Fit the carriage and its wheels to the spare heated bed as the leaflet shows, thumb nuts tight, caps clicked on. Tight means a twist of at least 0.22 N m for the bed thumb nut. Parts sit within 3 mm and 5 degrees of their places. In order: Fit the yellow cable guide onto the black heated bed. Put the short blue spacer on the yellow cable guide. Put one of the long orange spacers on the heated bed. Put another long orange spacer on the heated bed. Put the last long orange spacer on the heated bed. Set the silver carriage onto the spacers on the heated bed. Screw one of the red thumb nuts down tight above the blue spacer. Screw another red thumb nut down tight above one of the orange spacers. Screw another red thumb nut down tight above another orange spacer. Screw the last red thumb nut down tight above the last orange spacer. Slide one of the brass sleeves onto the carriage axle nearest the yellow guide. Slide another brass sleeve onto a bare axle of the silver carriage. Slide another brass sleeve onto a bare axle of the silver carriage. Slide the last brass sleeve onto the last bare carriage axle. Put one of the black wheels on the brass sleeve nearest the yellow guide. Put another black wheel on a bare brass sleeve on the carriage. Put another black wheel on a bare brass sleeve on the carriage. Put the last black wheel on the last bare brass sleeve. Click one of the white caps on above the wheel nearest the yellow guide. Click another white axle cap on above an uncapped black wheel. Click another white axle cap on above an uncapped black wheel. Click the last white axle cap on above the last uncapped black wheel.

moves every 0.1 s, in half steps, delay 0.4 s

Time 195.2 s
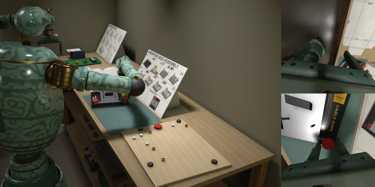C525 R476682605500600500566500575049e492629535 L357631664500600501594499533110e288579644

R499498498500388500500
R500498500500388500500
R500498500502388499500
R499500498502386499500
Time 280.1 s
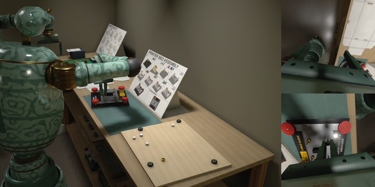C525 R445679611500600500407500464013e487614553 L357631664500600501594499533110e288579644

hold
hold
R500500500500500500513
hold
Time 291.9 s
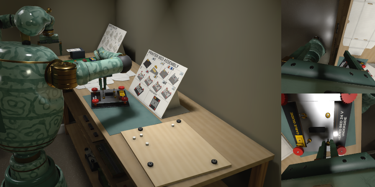C525 R442676631500600500407500463013e476614567 L357631664500600501594499533110e288579644

R500510500
hold
hold
R502500499500500500513
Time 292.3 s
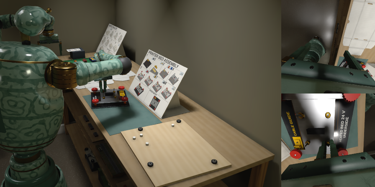C525 R442681631500600500407500463013e476616568 L357631664500600501594499533110e288579644

hold
R499500498
hold
hold
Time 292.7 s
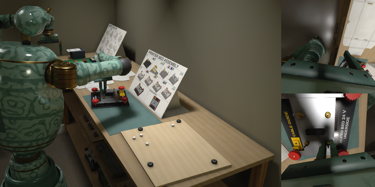C525 R442682631500600500407500463013e476617568 L357631664500600501594499533110e288579644

hold
R500474500
R503450495500500500520
R519446466
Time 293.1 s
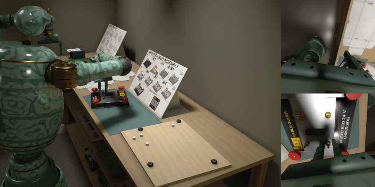C525 R442682631500600500407500463026e476617568 L357631664500600501594499533110e288579644

R536460434
R548478414
R552492406
R554500401
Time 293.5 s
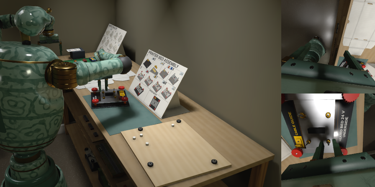C525 R442676630500600500407500463046e478612565 L357631664500600501594499533110e288579644

R554500401
R554500401
R556502402
R555502403
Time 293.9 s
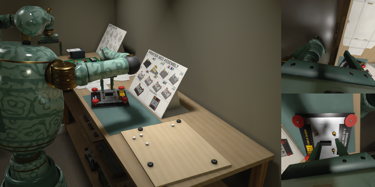C525 R453672611500600501407500463046e491610546 L357631664500600501594499533110e288579644

R554500401
R554500401
R554500401
R555500403
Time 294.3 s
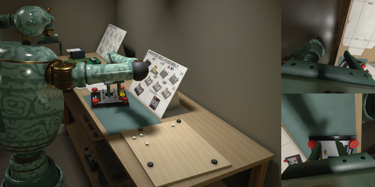C525 R465672591500600501407500463046e497609523 L357631664500600501594499533110e288579644

R555500403
R555500403
R554500401
R554502401
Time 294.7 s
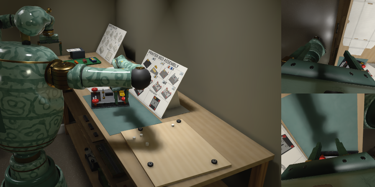C525 R476672570500600501407500463046e496609497 L357631664500600501594499533110e288579644

R553504404499502498500e447512411
R550516412e450514424
R543530426
R527540451
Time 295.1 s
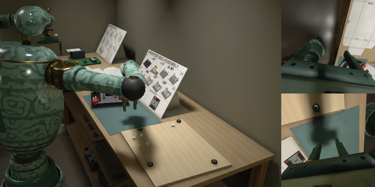C525 R488672549499600501407500463046e487611474 L357631664500600501594499533110e288579644

R512542477
R503526495
R502510499
hold
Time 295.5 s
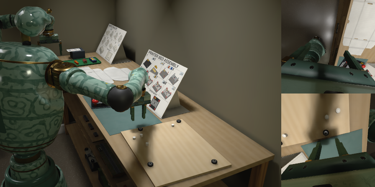C525 R498676532500600501407500464046e478613462 L357631664500600501594499534110e288579644

hold
hold
hold
hold
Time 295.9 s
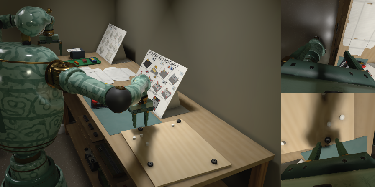C525 R498681530500600500407500464046e478613462 L357631664500600501594499533110e288579644

R500506500500500500490
R500514500
R500520500
R500520500
R499516498
R499510498
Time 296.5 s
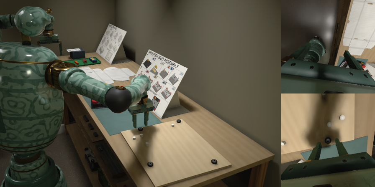C525 R499682531500600500407500464036e478613463 L357631664500600501594499533110e288579644

R500504500
hold
hold
R500500500500500500464
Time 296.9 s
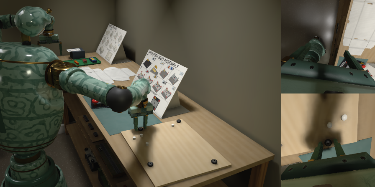C525 R498686530500600500407500464036e479613463 L357631664500600501594499533110e288579644

hold
hold
hold
hold
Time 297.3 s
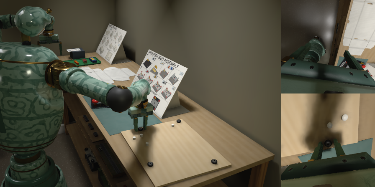C525 R499687531500600500407500464035e479613464 L357631664500600501594499533110e288579644

hold
R499474498
R498446501
R493426514e500504497
R487420531
R477444560
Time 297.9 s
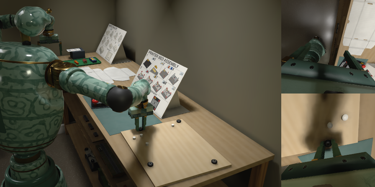C525 R499687531500600500407500464022e479613464 L357631664500600501594499533110e288579644

R466476585
R461494597
R461498600
R461498600
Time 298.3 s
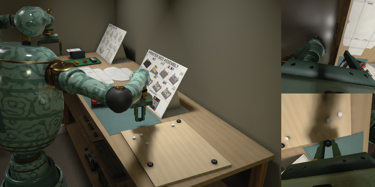C525 R497671535500600500407500464022e482612467 L357631664500600501594499533110e288579644

R459498598
R459498598
R461500600
R461500600e510492613
